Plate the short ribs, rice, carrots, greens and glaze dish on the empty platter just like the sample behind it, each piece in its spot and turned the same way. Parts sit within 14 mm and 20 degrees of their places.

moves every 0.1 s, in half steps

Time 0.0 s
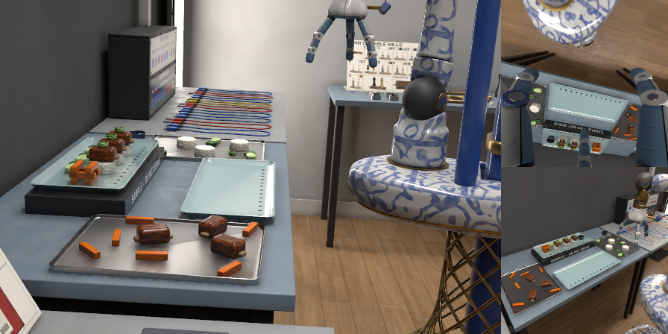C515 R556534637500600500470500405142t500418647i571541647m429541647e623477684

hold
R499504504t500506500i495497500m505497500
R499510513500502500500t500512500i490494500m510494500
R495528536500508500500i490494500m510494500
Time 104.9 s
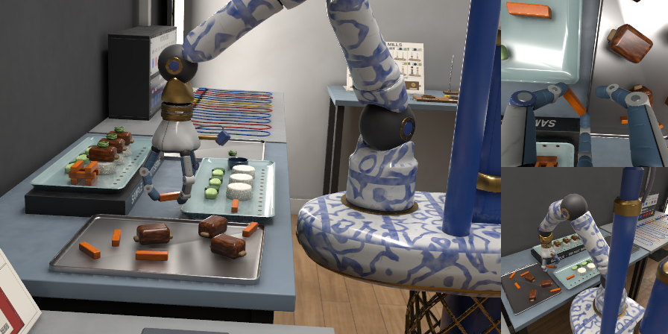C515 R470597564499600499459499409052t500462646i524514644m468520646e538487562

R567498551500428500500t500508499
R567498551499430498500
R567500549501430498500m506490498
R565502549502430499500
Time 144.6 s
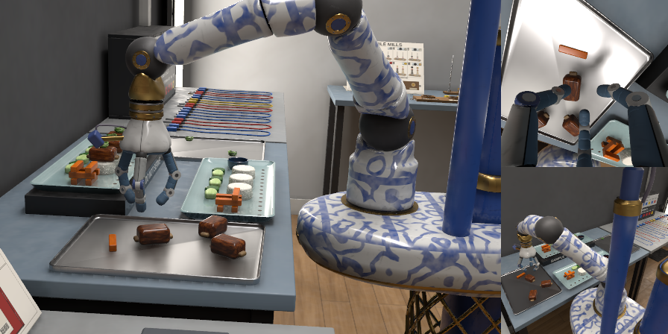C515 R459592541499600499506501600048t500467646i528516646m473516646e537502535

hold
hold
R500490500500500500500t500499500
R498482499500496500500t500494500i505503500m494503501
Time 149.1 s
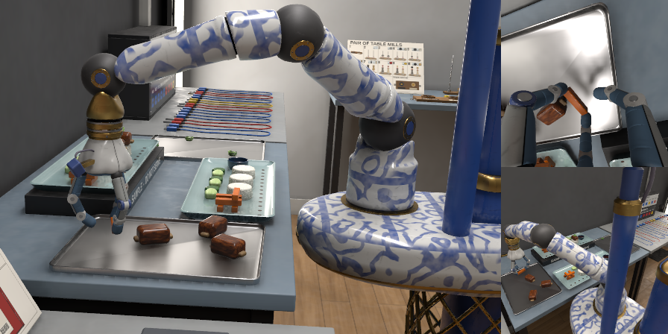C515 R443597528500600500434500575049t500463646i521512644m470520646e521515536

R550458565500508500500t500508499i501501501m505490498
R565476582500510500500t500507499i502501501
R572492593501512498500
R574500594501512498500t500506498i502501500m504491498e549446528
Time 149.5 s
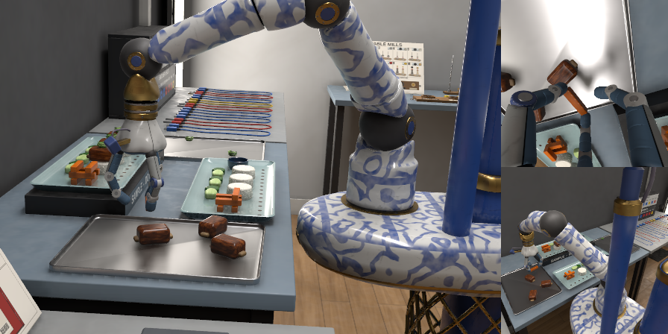C515 R457593545499600500440500580050t500462647i522513645m469520646e532501542

R574502594501512498500t500506499i503502501m503492499e547450531
R575502596502512499500t500505499e543454538
R575502596501512498500t500508498i500500499m505491498e543456545
R577500596501512498500t500509498i497498499m508490497e540460549
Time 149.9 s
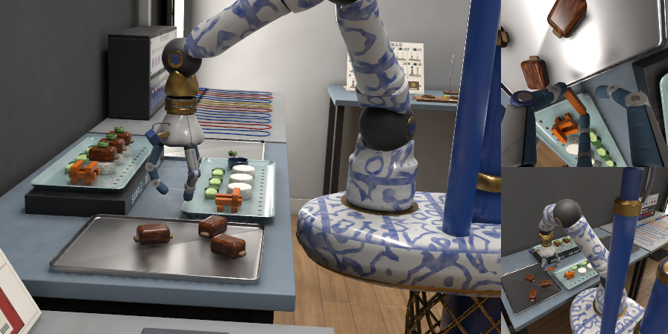C515 R473593565499600500447500585052t500462647i524514645m468519647e541490550

R574500592501510498500m509490497e538462550
R565502582502510499500e533470545
R553502569502508499500e526478537
R535500545501506498500t500508498m508491497
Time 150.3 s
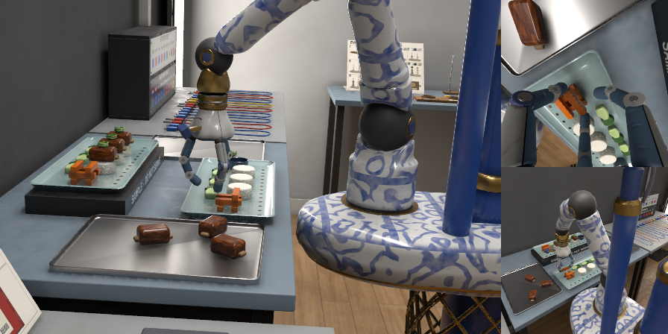C515 R485593580499600500453500588050t500462647i521512644m468519647e549483560

R517500525t500507498i501501500m507491497
Rt500507499i502501501m506492498
Rt500506499m505492498
R500498500t500507499i501501500m506491498
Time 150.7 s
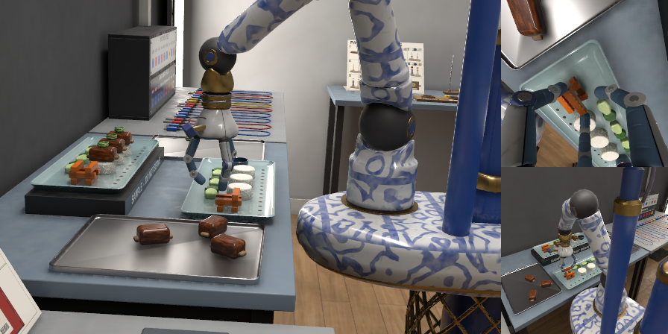C515 R487593582500600500454500589051t500462647i523513645m468519646e550483561

hold
R501500502
R499508504500502500500
R499516504
R499520504500502500500
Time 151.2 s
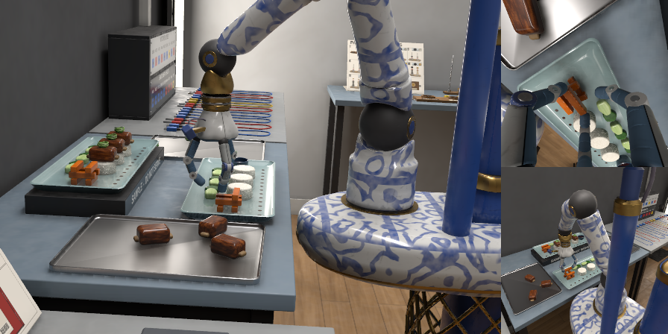C515 R487595583500600500454500589051t500462647i523513644m468519646e549483561

R501520502
R500516500
R500510500
hold
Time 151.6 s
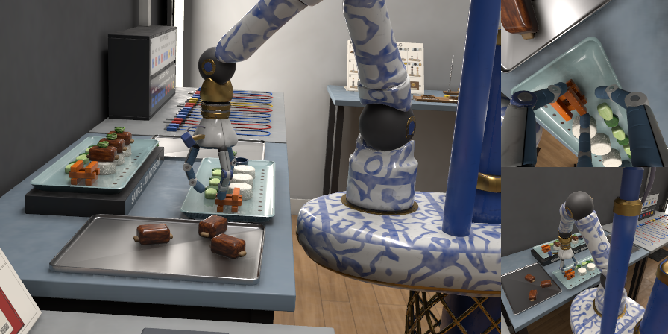C515 R487598583500600501455500589051t500462647i523513644m468519646e546485559

R500502500
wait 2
Rt500506499m505494499
R500500500t500502500m501498500
Rt500499500m499500500
Rt500499500i501501500m499500500
Rt500498500i502501500m498501500
Rt500498500i503502500m498501500
Rt500494500i508504501m495503500
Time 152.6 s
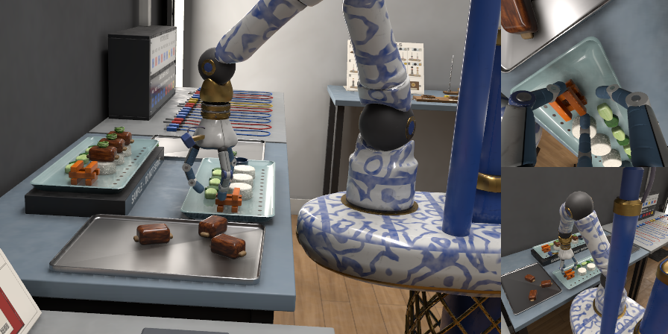C515 R487598583500600501455500589056t500459647i524514644m466521647e546485559

Rt500493500i513507502m493503500
R500498500t500496500i512507502m495502500
Ri509505501
hold
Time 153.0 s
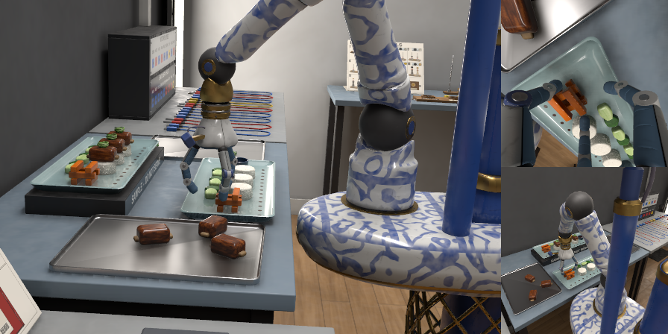C515 R487598583500600501455500589073t500454647i536521646m461523647e546485559

Ri503501500
R500498500
R500490500
R502480499
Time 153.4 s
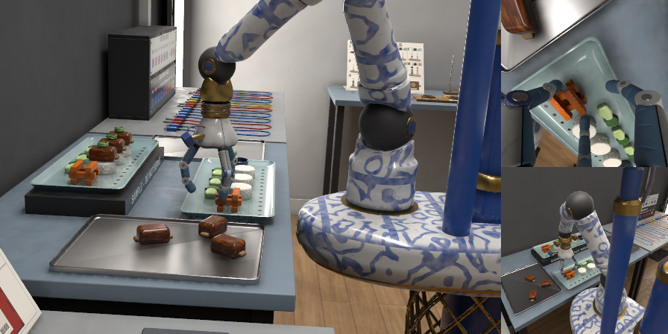C515 R487597583500600501455500589075t500454647i539522646m461523647e547484560

R503464495
R502456485500498500500
R506466459500496500500
R509484431500494500500
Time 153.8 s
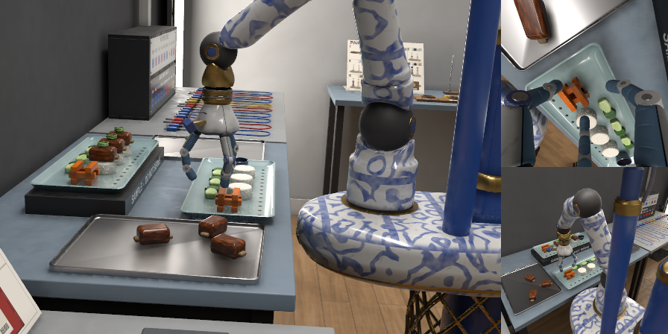C515 R487590579500600501454499589075t500454647i539522646m461523647e553482562

R512494404500490500500
R515498391500488500500e524504473
R514500395498490501500e520506468
R512500412498492501500
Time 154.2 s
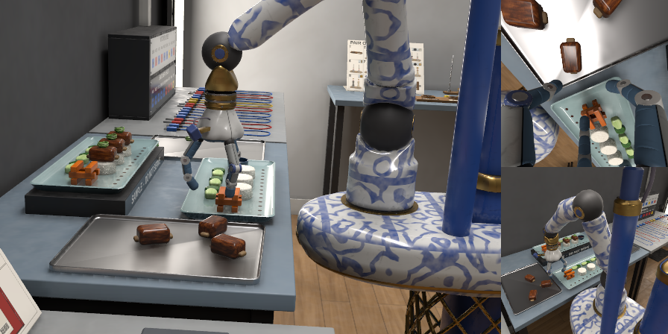C515 R489589558499600501447499585075t500454647i539522646m461523647e558482558

R508500442
R503500472498498499500
R501500489
R499500498500498500500
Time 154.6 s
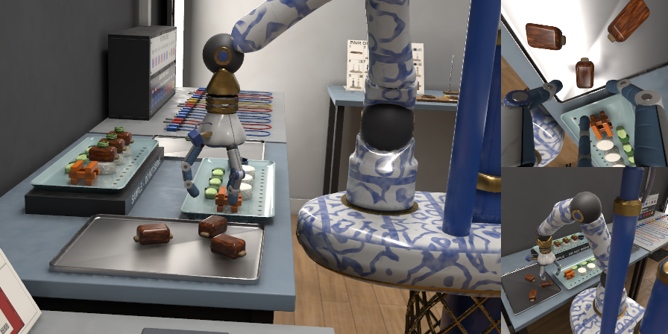C515 R490589550500600500445500584075t500454647i539522646m461523647e559482555

hold
R501498502500500500500
R501502502t500503499i498499500m502498500
R498514501t500505499i496498500m504497500
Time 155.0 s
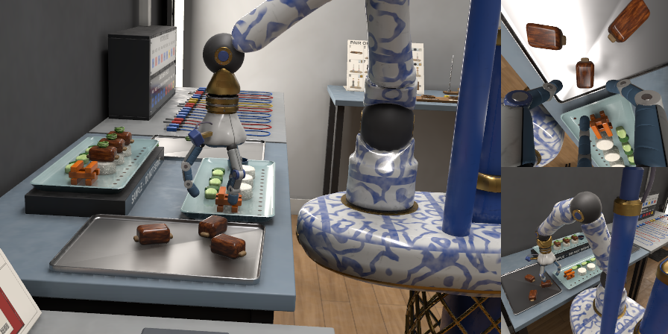C515 R490589550500600500445500584074t500455647i539522646m461523647e559482555

R496526499t500505500
R496536499t500505500i496498500m505498500
R498540501t500501500i499499500m502499500
R499538498t500504499i494497499m506497499
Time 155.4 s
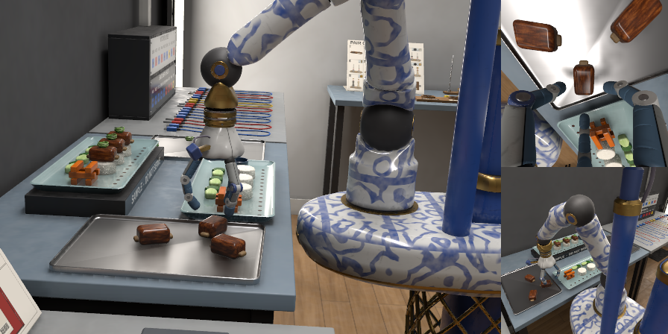C515 R490597550500600500445500584064t500460646i535520646m465520647e556485551

R499534498t500502500i498499500m502499500
R500526500t500503500i497499500m503498499
R501518502t500506499i494496499m507496498
Rt500500501i500500501m499500500
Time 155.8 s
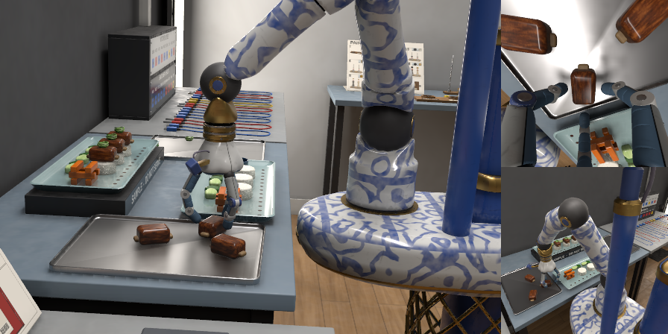C515 R490603550500600500445500584056t500464646i531518646m469518646e553487548

R500502500
Rt500497501
Ri502501500
Rt500504500i497498500m502499501
Rt500510500i492495500m507496501
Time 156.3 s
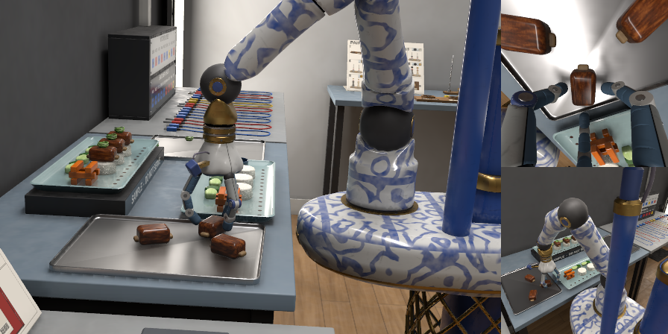C515 R490603550500600500445500583058t500463647i532518647m468518646e552487548

Rt500511500i490494500m510494500
Rt500503499i495498499m505498499
Rt500506498i491495497m509495497
Rt500508497i490494496m509495496
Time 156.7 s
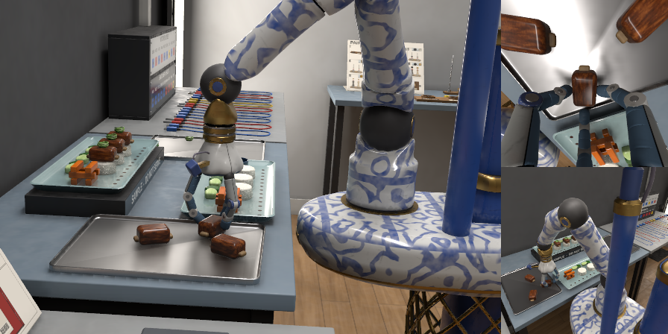C515 R490603550500600500445500583041t500471646i524515647m476514646e552487548

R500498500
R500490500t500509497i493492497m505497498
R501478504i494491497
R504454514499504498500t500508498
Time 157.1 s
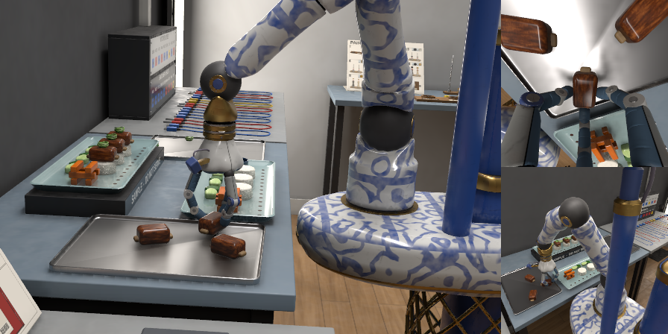C515 R490601550500600500445500583034t500473646i522515646m482511644e553486549

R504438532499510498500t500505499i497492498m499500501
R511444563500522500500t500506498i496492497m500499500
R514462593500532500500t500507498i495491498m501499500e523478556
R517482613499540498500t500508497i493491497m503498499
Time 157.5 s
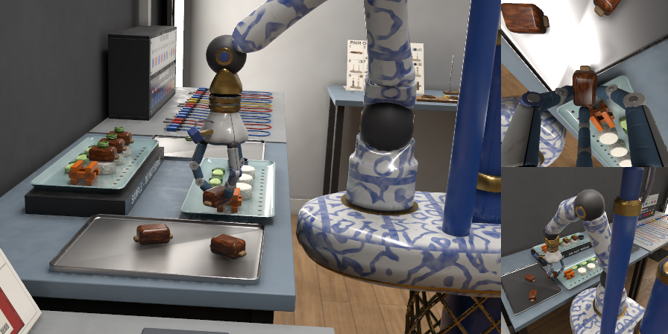C515 R492590562500600499458500591034t500473646i523514646m482510644e559481560

R518496622501544498500
R519502625502546499500
R519502627502546499500
R519500627502546499500
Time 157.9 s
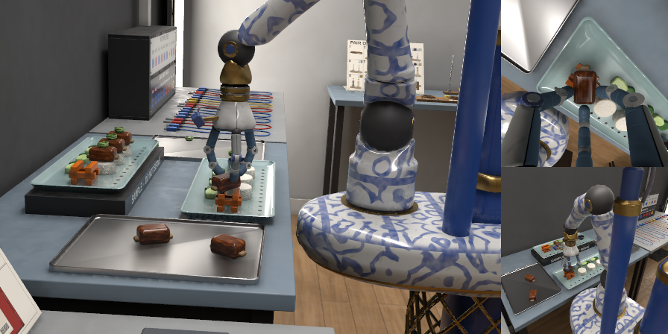C515 R496589588500600499489501599032t500473646i523514647m484509644e559479570

R519500627504546499500
R518500630504546499500
R518500630502546499500
R516500630502546499500
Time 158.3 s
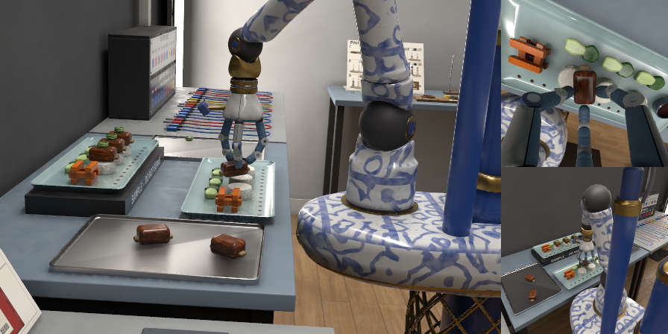C515 R501589614500600499521501598032t500473646i523514647m484509644e552480572

R517500628502546499500i493490496
R516500616504542501500
R513500598504534501500
R509502566502522499500
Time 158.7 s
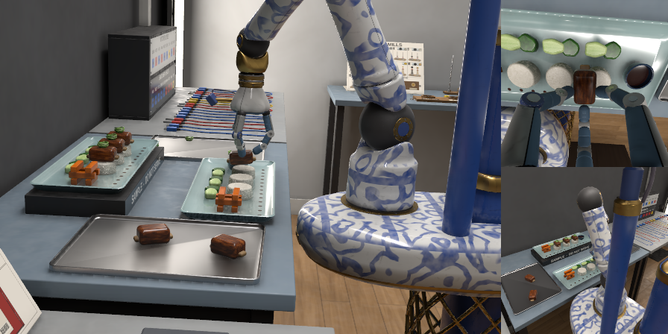C515 R505589638500600500549500587032t500473646i523514647m484509644e539484578

R505506536502512499500
R502504514
hold
hold
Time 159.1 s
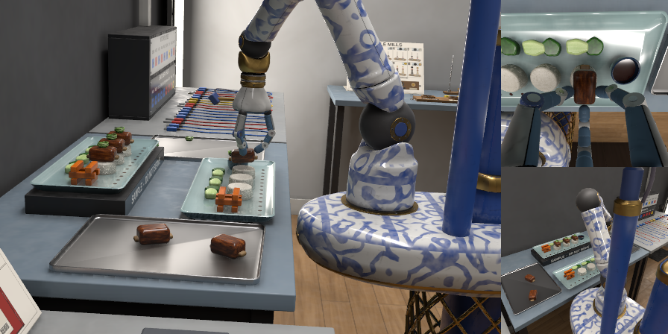C515 R505590643500600500554500584032t500473646i523514647m484509644e535486579

hold
R504506499500498500500
R508514500500494500500
R508520500t500507498i494489496m501500499
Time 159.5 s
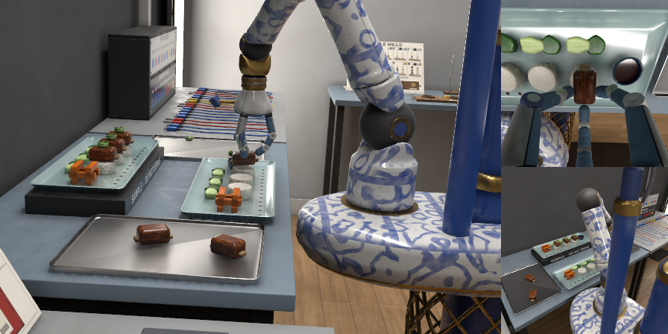C515 R506592643500600500551500586032t500473646i523514647m484509643e535486580

R504520501
R500516500
R498512499
hold
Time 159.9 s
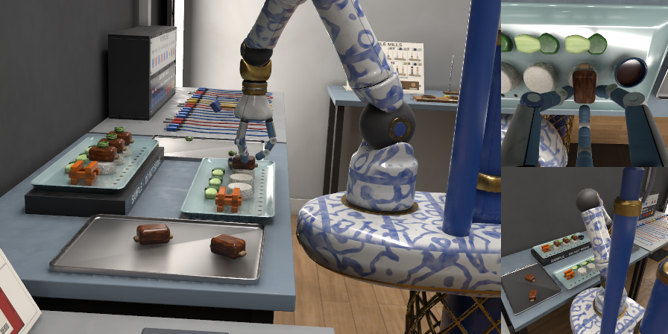C515 R507595643500600500551500586032t500473646i524513646m484509643e534486581

R500506500
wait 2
R500502500t500506498i495493497
R500500500t500502499i498498499
Rt500499500i501500500
R500498500t500499500i501500500m499501500
R500490500t500498500i502500500m498501500
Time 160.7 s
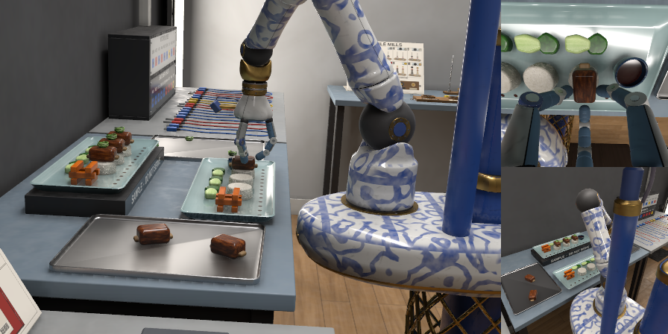C515 R507595643500600500551500586035t500471647i525514646m484509643e534486581

R500480500t500498500i502500500m497502500
R500472500t500494500i505502500m492504501
R499468496t500491500i507505500m487507503e516492490
R496478485500498500500t500493500i506504500m487507503e514494484
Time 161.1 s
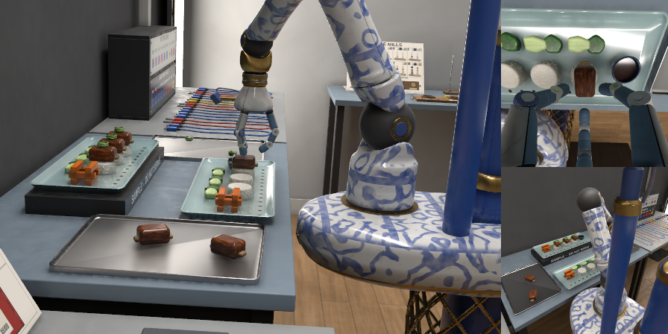C515 R506589642500600501551499586050t500464647i531517646m475514644e537485579

R489490466498496501500
R477498438498494501500i501501500m495503501
R468500411499492498500m497502501
R464500394499490498500
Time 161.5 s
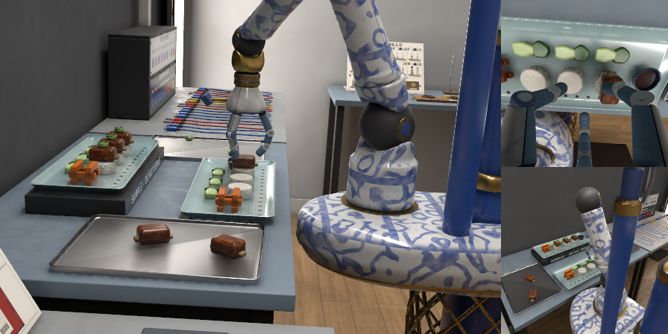C515 R501588628500600500547499588059t500462647i533519646m468518646e542483573

R462500388500488500500
R462500388498488501500
R459500385498488501500e519504454
R460500387498488501500
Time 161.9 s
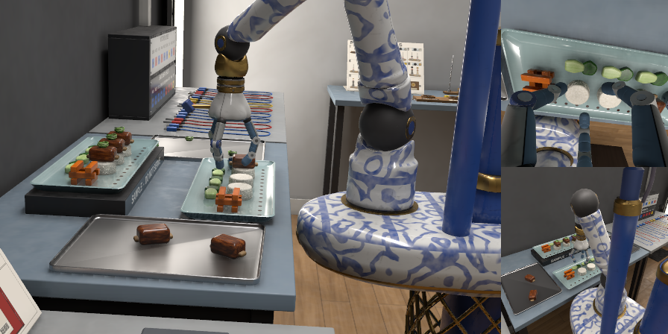C515 R492588604500600501539499592059t500462647i533519646m468519646e548483564

R460500387498488501500
R460498388498488499500
R458498387498488499500
R458500387498490501500
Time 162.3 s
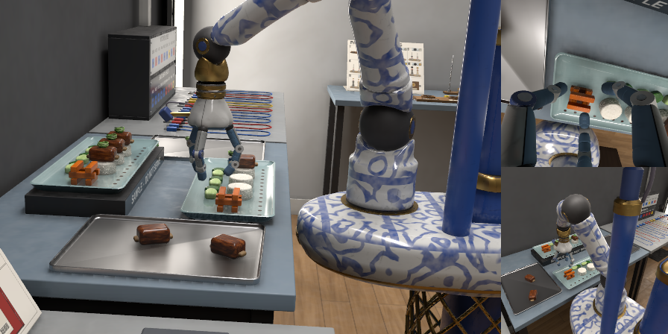C515 R483588580501600500531499595059t500462647i533519646m468519646e549486554

R460500387499490502500
R459498385498488501500
R457498385498488501500e489532449
R458500387498488501500
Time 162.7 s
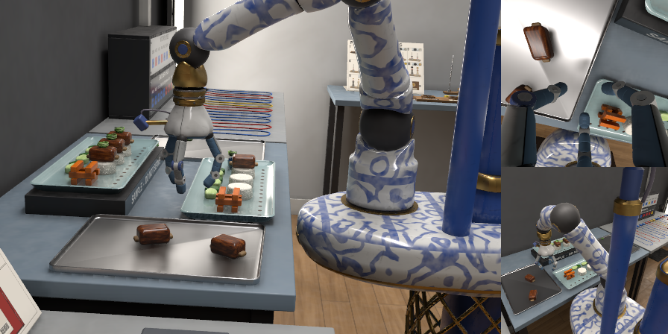C515 R474588556500600501523499597059t500462647i533519646m468519646e548491543

R459500391498488501500
R462498402498490501500
R468500419498492501500
R480504447
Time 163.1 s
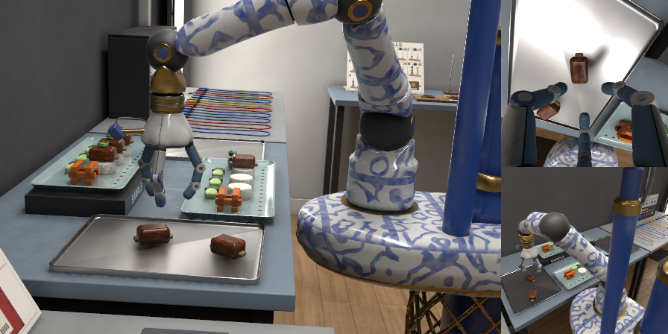C515 R467589536501600501516499599059t500462647i533519646m468519646e544498535

R489508474498498501500
hold
R498502499
hold
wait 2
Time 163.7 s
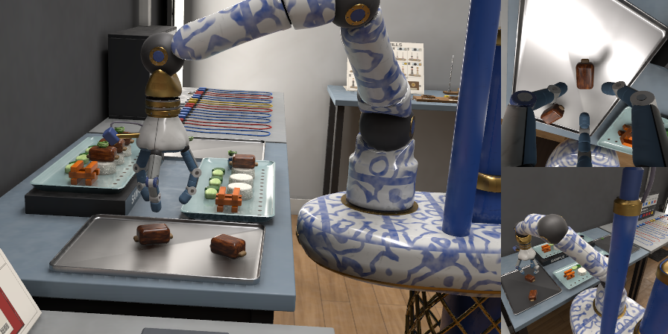C515 R466590534501600500516500599059t500462647i533519646m468519646e543500534

hold
R501514502501500502500
R501528502
R501538502
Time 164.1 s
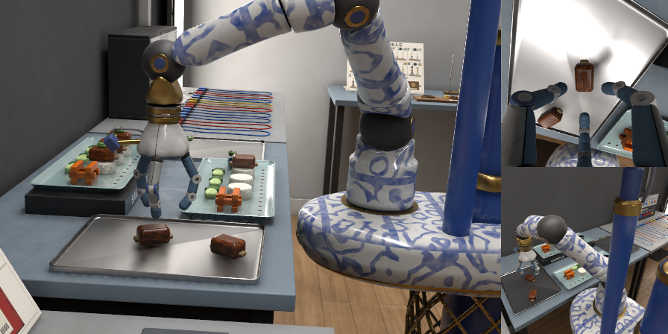C515 R466593535500600500516500599059t500462647i533519646m468519646e543500534

R500540500
R500540500
R500534500
R500526500
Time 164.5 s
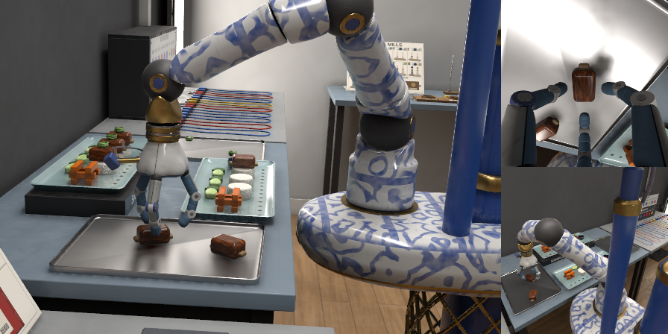C515 R466601535500600500516500599059t500462647i533519646m468519646e540503532

R500518500
hold
R500502500e502506493
R500500500
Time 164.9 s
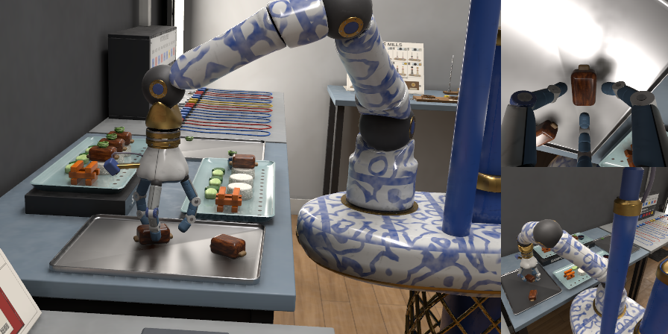C515 R466603535500600500516500599059t500462647i533519646m468519646e540504531

hold
Rt500503500i498499500m502499500
Rt500508500i493496500m507496500
Rt500512500i490494500m510494500
Rt500502500i498499500m502499500
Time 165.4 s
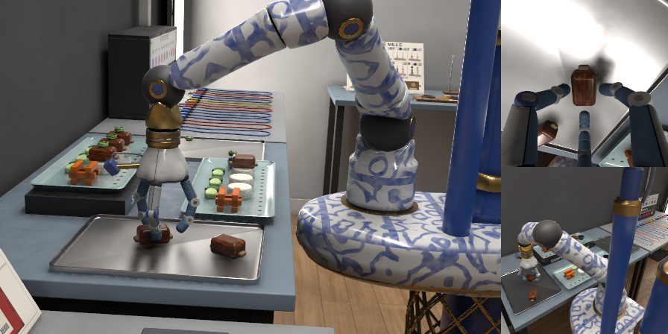C515 R466603535500600500516500599047t500469647i528516646m473516647e540505531

Rt500505498i493496498m507496498
Rt500508497i490494496m510494496
R501498502
R501490502
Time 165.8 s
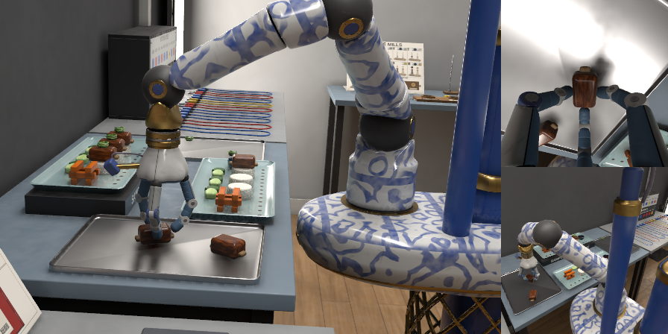C515 R466603535500600500516500599035t500473646i523515645m482511644e540505531

R501476504i493493497m503498499
R506454513
R514436529500504500500i494492497
R526440561500508500500
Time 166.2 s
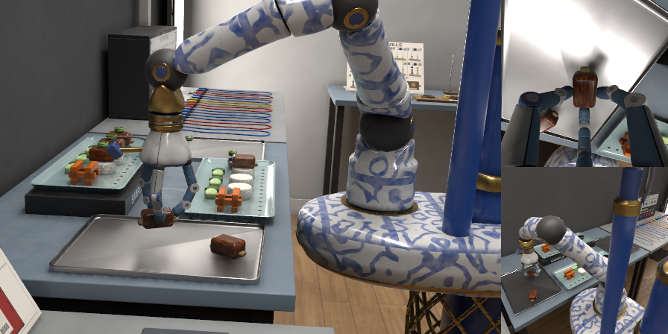C515 R467594538499600500517500599034t500473646i522515645m482510644e543500534

R538462589500512500500
R546482610499514498500
R550494617501516498500e519466542
R550500619502516499500e517470541
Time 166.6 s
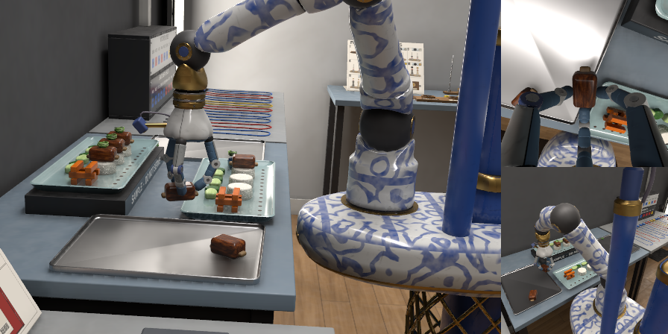C515 R476589558499600499526501596034t500473646i523514645m482510644e549491544

R551502621502516499500
R551502621502516499500t500507498i495492497m502499499
R551502623502516499500
R551500623502516499500
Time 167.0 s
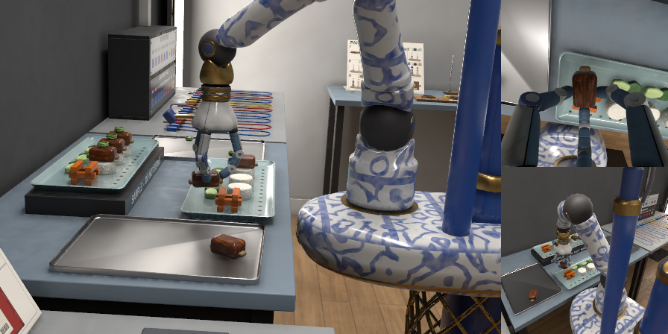C515 R487589584499600499537501593034t500473646i523514645m482510644e552484555

R551500621501516498500
R551500621501516498500
R550500619502516499500
R545500608502514499500
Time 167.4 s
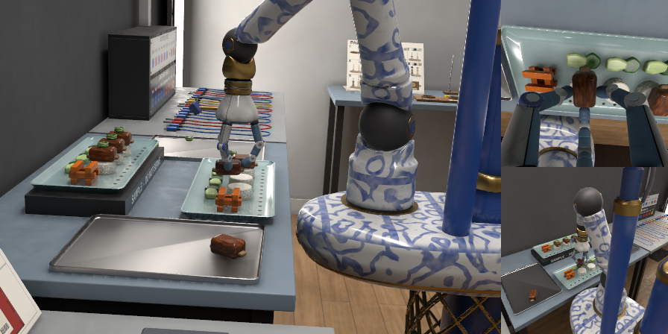C515 R498589608499600499548501588034t500473646i523514645m482510644e551481566

R538500596502512499500
R523502562502508499500
R513504534
R506504513504502499500
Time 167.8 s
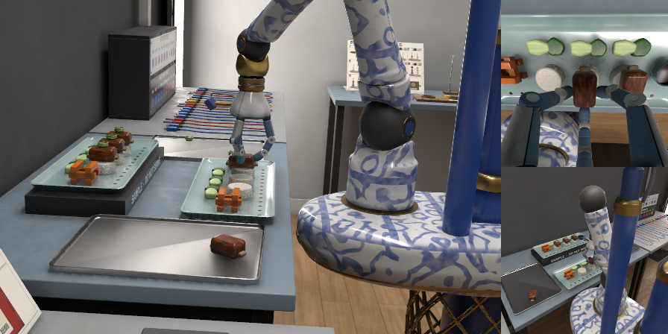C515 R504590622500600499553501585034t500473646i523514645m482510644e549481572

Ri495491498m502499500
hold
hold
R500508500500498500500
